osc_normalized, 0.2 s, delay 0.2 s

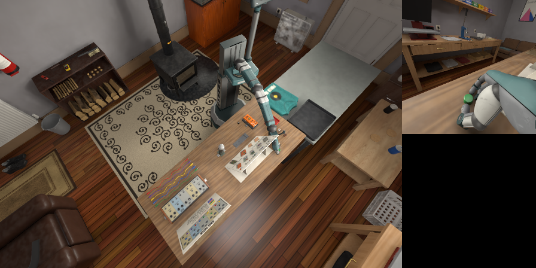R 897 -45 -1, 36 41 -84, 75 -67 -1, 17, tips 17 25 106, 17 69 107, 6 44 74. Base. Camera 1134 -807 1551, -41 12 -90, 42 90 -7

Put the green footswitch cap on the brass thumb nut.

[0.001, 0.008, -0.012, 0.000, 0.000, 0.000, 0.65, 0.000, 0.000, 0.000, 0.000, 0.000, 0.000, 0.000, 0.000, 0.000, 0.000, 0.000, 0.000]
